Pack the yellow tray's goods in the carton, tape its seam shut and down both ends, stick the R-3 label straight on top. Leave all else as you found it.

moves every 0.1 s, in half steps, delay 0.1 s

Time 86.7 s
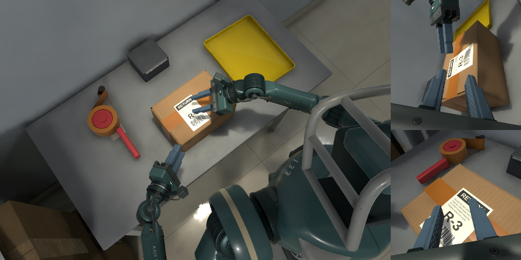C571 R500753354418557496495500600037e615745346 L485744319537523590527590465028e484721198

R505554491
R502556498
R500540500 L500500500
R504534500
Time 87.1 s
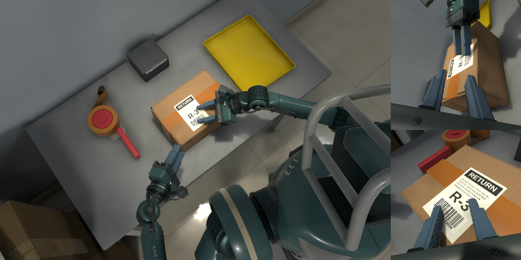C571 R500760353417555495494500600037e618748343 L486744319537523590527590466028e484721198

R504518504
R504492502
R502466502
R500438500
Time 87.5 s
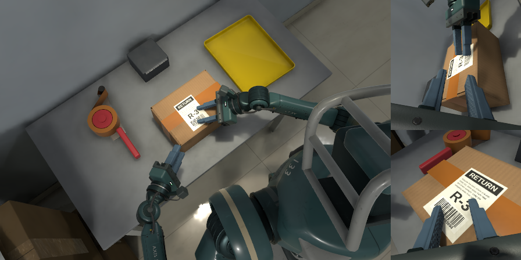C571 R500759353418557495494501600037e617747344 L485744319537523590527590466028e484721198

R516428500
R540424501
R561420505
R567418504
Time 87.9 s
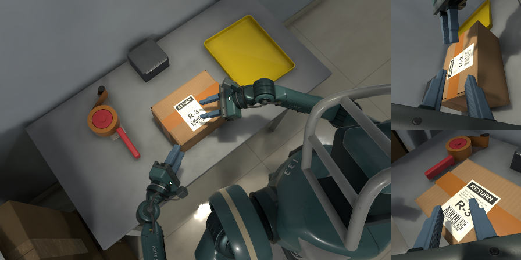C571 R506744353418557496495500600037e620743349 L485744319537523590527590466028e484721198

R553438502
R526470501
hold
hold
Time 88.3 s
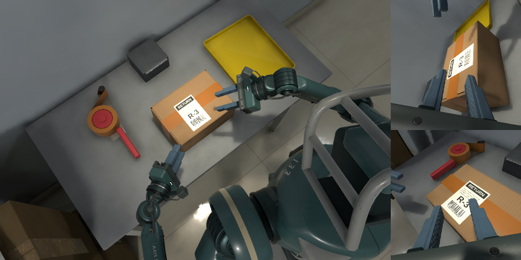C571 R515734353418557496495500600037e624741352 L485744319537523590527590466028e484721198

hold
hold
hold
hold
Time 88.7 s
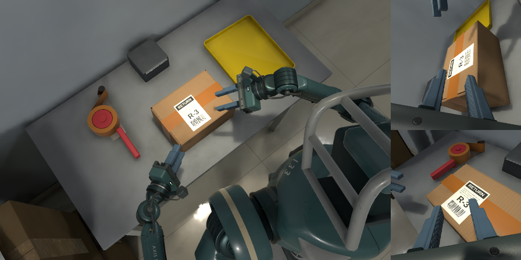C571 R515734354418557496495500600037e624741352 L485744319537523590527590466028e484721198

hold
hold
hold
hold
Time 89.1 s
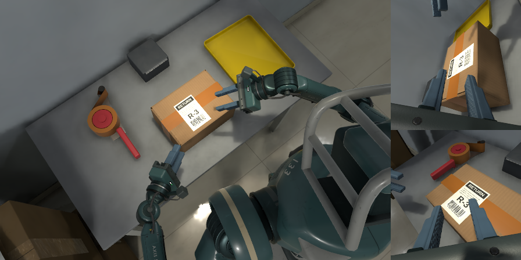C571 R515734354418557496495500600037e624741352 L485744319537523590527590466028e484721198

done
